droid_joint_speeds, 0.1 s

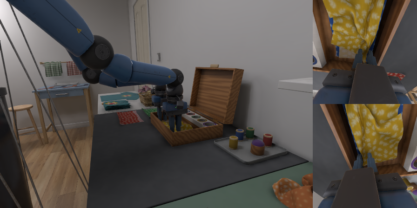R joints -29 38 41 0 -78 -71, 566 55 40, 0 1 -100, 98 17 0, 18. L joints 0 16 76 0 -92 -80, 538 218 40, 0 0 -100, -99 -17 0, 18. Torso joints 783. Base. Camera 398 -643 332, 12 96 -24, 99 -14 -4

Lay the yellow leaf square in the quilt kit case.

[0.01, -0.05, 0.28, 0.00, -0.24, -0.01, 0.81, 0.01, 0.00, 0.21, 0.00, -0.21, -0.01, 0.81, 0.000, 0.000, 0.000, 0.00]
